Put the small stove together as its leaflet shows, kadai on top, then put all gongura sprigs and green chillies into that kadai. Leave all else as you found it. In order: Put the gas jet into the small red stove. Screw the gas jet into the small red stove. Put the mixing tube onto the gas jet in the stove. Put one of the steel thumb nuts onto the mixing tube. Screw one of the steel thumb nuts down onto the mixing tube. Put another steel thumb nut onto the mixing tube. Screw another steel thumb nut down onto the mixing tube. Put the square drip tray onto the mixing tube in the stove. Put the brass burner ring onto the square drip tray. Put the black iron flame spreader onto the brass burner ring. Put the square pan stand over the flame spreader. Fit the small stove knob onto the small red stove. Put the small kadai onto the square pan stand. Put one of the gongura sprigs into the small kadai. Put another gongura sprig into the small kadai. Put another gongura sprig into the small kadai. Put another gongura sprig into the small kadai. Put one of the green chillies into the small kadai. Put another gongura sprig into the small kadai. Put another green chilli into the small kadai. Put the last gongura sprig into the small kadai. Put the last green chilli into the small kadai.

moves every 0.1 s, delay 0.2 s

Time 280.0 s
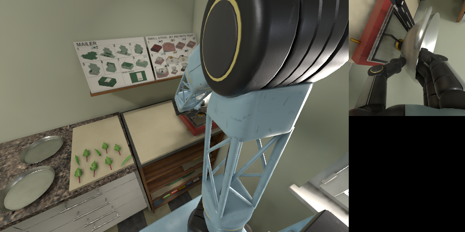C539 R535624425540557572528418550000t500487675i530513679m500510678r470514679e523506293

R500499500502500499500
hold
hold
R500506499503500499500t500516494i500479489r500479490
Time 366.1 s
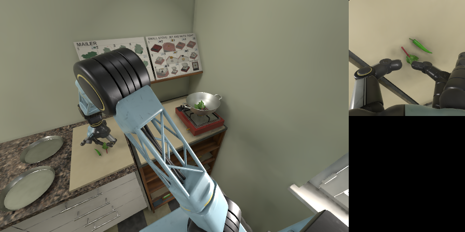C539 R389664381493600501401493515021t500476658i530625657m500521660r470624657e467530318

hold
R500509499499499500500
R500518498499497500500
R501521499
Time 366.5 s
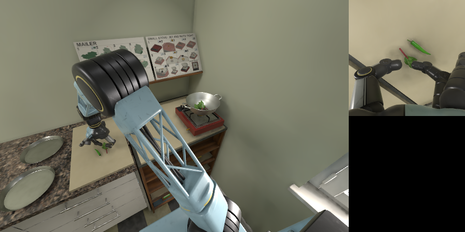C539 R389665381493600501401493515021t500476658i530625657m500521660r470624657e466530318

R501516499500498500500
R500513499
R500511500
R500507500
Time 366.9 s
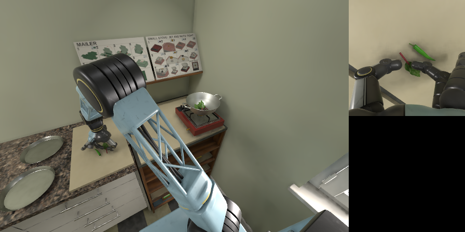C539 R389673380493600500401493511021t500476658i530625657m500521660r470624657e464533320

R501505500
Rm500502503
Rt500502500m500502503
Rt500505500m500498503
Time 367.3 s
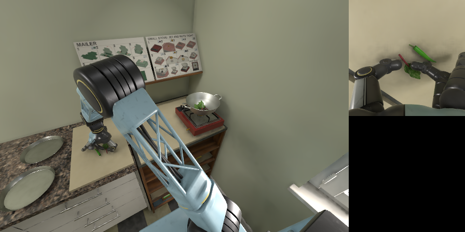C539 R388674380492600501401492511019t500476658i530625657m500519657r470624657e463534321

Rt500505500
Rt500505500
Rt500499500m500498502
Rm500498502
Rm500498503
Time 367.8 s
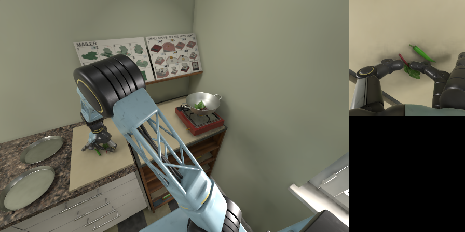C539 R388674380492600501401492511013t500480658i530625657m500517658r470624657e463534321

Rm500498503
Rm500498503
Rm500498503
Rm500495500
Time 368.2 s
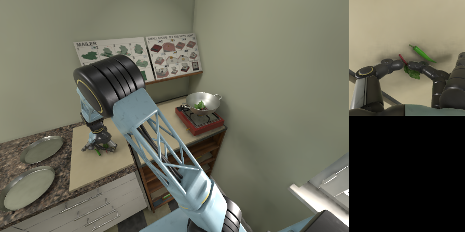C539 R388674380492600501401492511009t500479658i530625657m500512658r470624657e463534321

Rt500501500m500499499
Rt500505499i500497502m500496497r500499501
Rt500507498i500493506m500492495r500495504
R500500500t500508497i500493506m500490495r500492507
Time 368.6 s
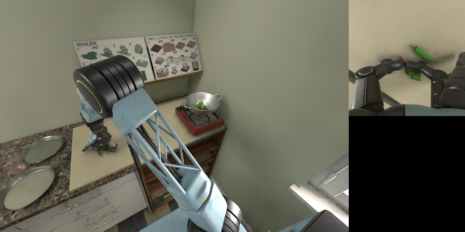C539 R389675380493600500401493511006t500479657i530625657m500509660r470624657e463534321

R500497500t500507497i500492506m500492496r500492506
R500493500i500492506m500493497r500492506
R500489500t500507497i500492506m500492496r500492506
R500485500i500492505r500492505
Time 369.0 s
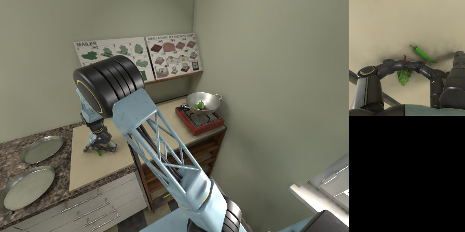C539 R389675380493600500401493511000t500484657i530617663m500505657r470617663e463534321

R500482500t500507497i500492505r500492505
R500483500i500492505m500491496r500494504
R500489501t500507496i500492505r500493504
hold
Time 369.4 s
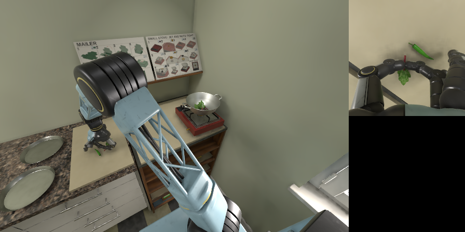C539 R389669380493600500401493511000t500484658i530607670m500505658r470607670e465532320

R501500500t500508495m500491495r500498501
Rr500498501
R502498500
R509491504500500501500
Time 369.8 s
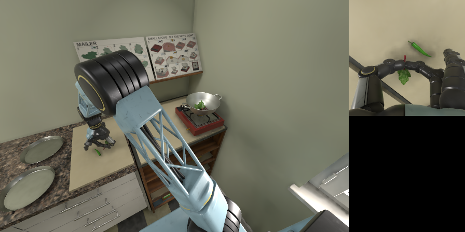C539 R389666380493600500401493511000t500484658i530599675m500504658r470601674e466531319

R519481508500500502500
R532470514500500503500r500498501
R543465518500500504500
R551464522501500505500e543476492
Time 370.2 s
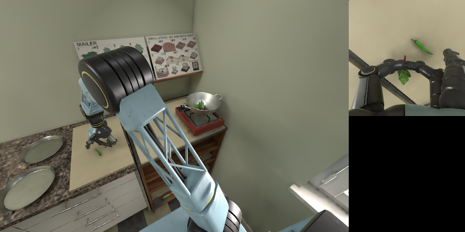C539 R393663382492600500401492511000t500484658i530599675m500504658r470600675e470528319

R556465523501500505500e543478490
R557467523500500505500
R558469524500501505500
R559471525500501505500
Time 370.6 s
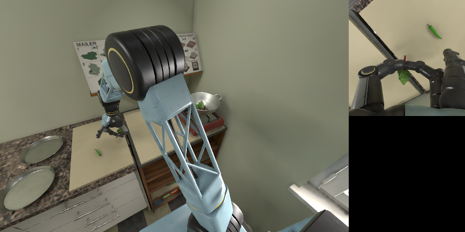C539 R412648390484599502402484511000t500484658i530599675m500504658r470598675e488518316

R558471525500500506500
R557471525500500506500
R558471525501500505500
R558471524501500505500
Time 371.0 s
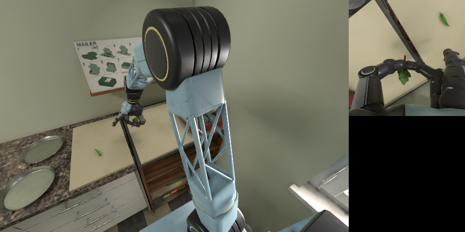C539 R436635401476597502404476511000t500484658i530599675m500504658r470598675e505512312

R559472524500500505500
R559473525500500505500
R559475526501500505500
R560478526501500505500
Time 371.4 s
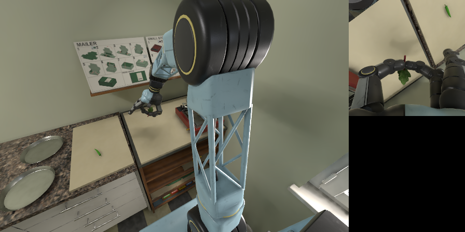C539 R461623411468595503406468511000t500484658i530599675m500504658r470598675e516509309

R562482526500500504500
R563486527500501503500
R562489527500501502500e506506521
R563493527500500502500e505508525
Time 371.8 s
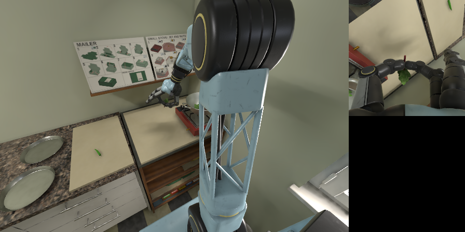C539 R486613422461592504409461510000t500484658i530599675m500504658r470598675e522509311

R563497527
R564499527500500501500
R564500527
R562504526
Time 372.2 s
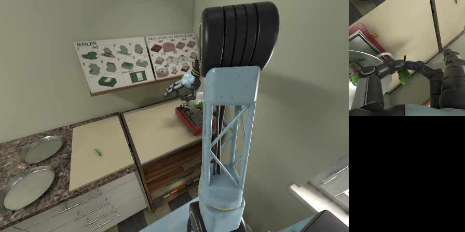C539 R509610432458591504410458510000t500484658i530599675m500504658r470598675e526512321

R557509525
R545516520
R532523514500500501500
R520528508
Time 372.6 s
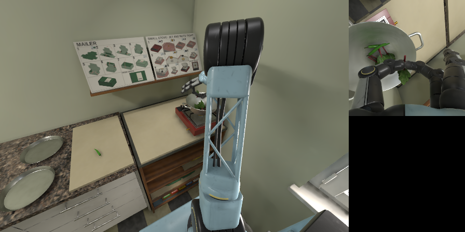C539 R538611444457590504410457510000t500484658i530599675m500504658r470598675e532519336

R512531505501501500500t500506496m500493497
R505531502t500502499m500498499e499506511
R501527500t500499500m500501500
R500517500
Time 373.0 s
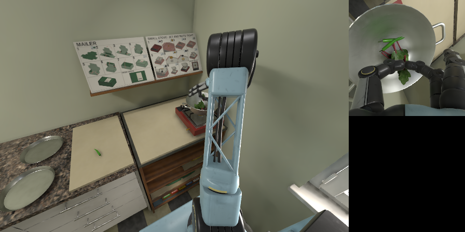C539 R548622449456590504411456510000t500484658i530599675m500504658r470598675e536524345

R501505500t500497500i500508495m500505500r500509495
Rt500495500i500515491m500510501r500516491
Rt500492500i500519487m500513502r500520487
Rt500493500i500514490m500511501r500516488
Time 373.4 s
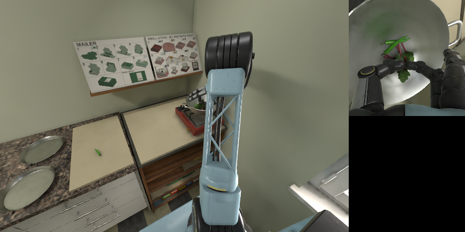C539 R548630449456590505411456511000t500483658i530600674m500506658r470600674e536525347

Rt500496500i500511491r500508493
Rt500499500m500503500r500505496
Rt500501500i500504496r500503497
Ri500502498
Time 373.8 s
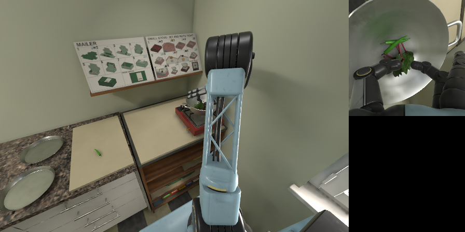C539 R548630449456590505411456511020t500476658i530620661m500519660r470619662e536525347

R499494499r500505496
R498479499i500501499r500507494
R491466496500498499500
R477462490501496498500
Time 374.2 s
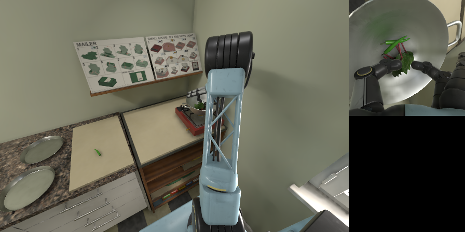C539 R548629449456590505411456511020t500476658i530624657m500520660r470618663e536525346

R460468484502494497500
R445482477502492496500
R437494473503491495500
R433500472503490495500
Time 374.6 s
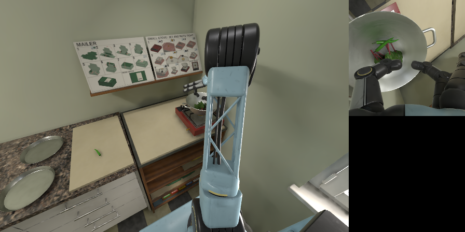C539 R542617446458591504410458507020t500477658i530624657m500520660r470624658e532519337

R433500471502490495500
R434503472502490495500
R434507472502490496500
R435510472502490496500
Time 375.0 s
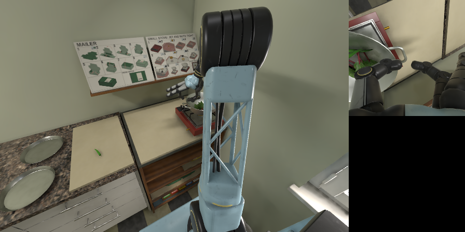C539 R512614433465593503407465491020t500477658i530624657m500520660r470624657e525513323

R435513473502490496500e484497485
R435516473502489495500
R435519472501489495500
R437522472501490496500
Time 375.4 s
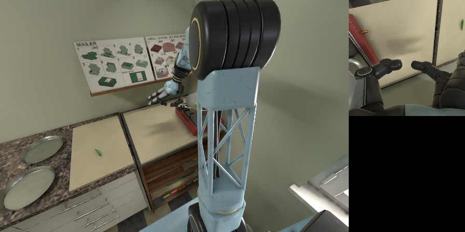C539 R485618422471596501407472477020t500477658i530624657m500520660r470624657e520510314

R438524474501490496500
R438525474501490496500
R437526474501489496500
R438526473501489497500
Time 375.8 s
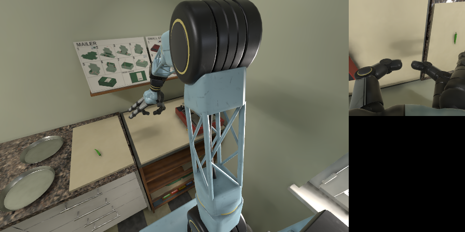C539 R462626411477597499409478464020t500477658i530624657m500520660r470624657e512511313

R438525474501490497500
R438525473501490496500
R438526474501489496500e463514508
R438526474500489497500e460516508
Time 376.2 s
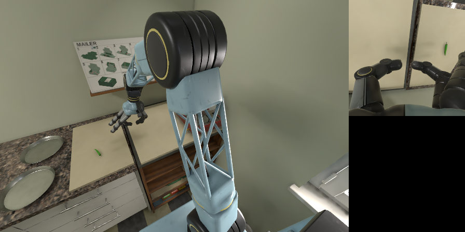C539 R433638399484599497416485448020t500477658i530624657m500520660r470624657e501514317

R439526473500490497500
R441528474500491497500
R443529475500492498500
R447529477500493498500
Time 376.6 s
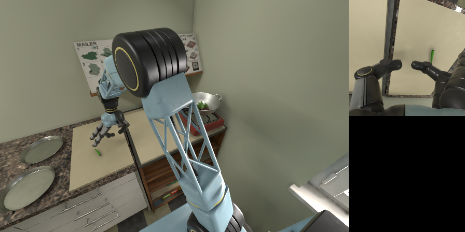C539 R407649388491599496424490436020t500477658i530624657m500520660r470624657e485522321

R453527480500494499500
R462524484500496500500
R473518489500498500500
R487508494
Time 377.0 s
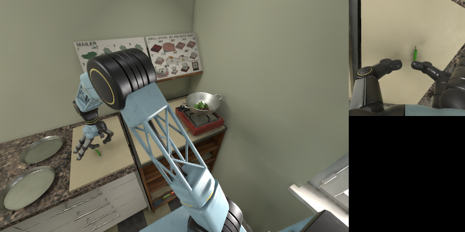C539 R385661378495600495431493428020t500477658i530624657m500520660r470624657e468532324

hold
hold
hold
hold
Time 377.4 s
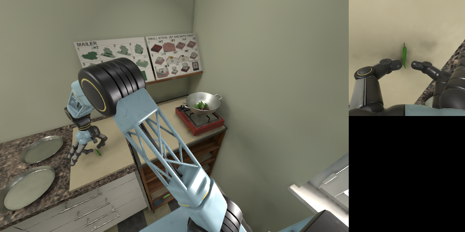C539 R378666375496600495432493427020t500477658i530624657m500520660r470624657e463536325

R499508502
R499516503
R499519503500501500500e492508502
R500515501
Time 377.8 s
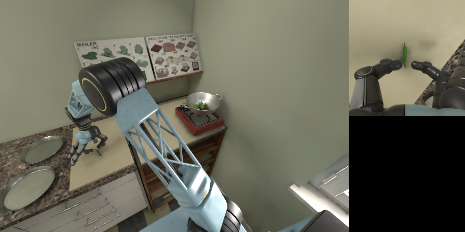C539 R377667375496600495432493427020t500477658i530624657m500520660r470624657e462536325

R500512500501500501500
R500511500
R500507500
hold
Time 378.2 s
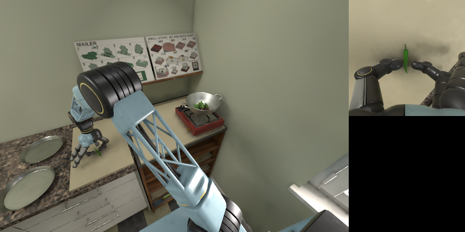C539 R377673376495600495431493428020t500477658i530624657m500520660r470624657e460539326

Rt500501500m500499500
Rt500505500m500495500
hold
Rm500495500
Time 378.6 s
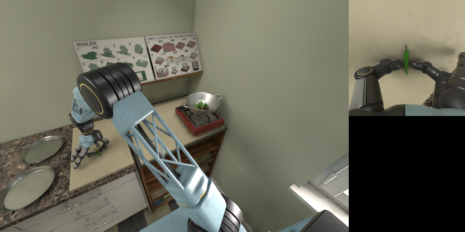C539 R377675376495600496432493427019t500477657i530624657m500520660r470624657e459539326

Rt500503500m500495500
Rt500503500m500495500
Rt500503500m500495500
R500501500t500504500m500495500
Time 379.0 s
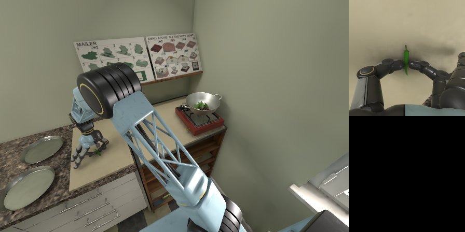C539 R377675376495600495432493427008t500482657i530624657m500513660r470624657e459539326

Rt500499500m500499499
Rt500501499i500496503m500496497r500498502
Ri500495504r500496503
R501498500t500503499i500495504m500495498r500495504
R501494500i500496503r500496503
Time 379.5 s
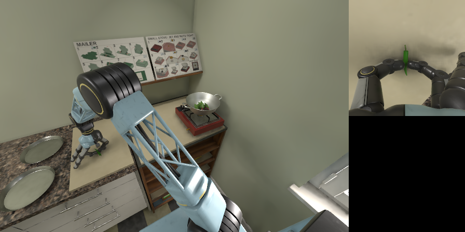C539 R377675376495600495432493427004t500483657i530623658m500511660r470624658e459539326

R500489500i500496503r500494505
R500485500t500503499i500497503r500493505
R500482500i500497503
R500482500i500496503
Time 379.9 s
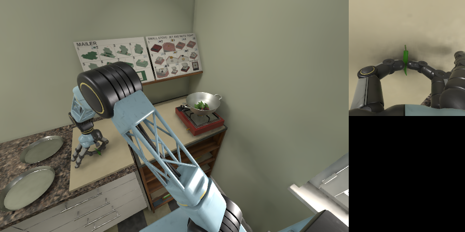C539 R377673375495600495432493427003t500483657i530618662m500510660r470618663e460538326

R500489501
hold
R500500500i500499501
hold
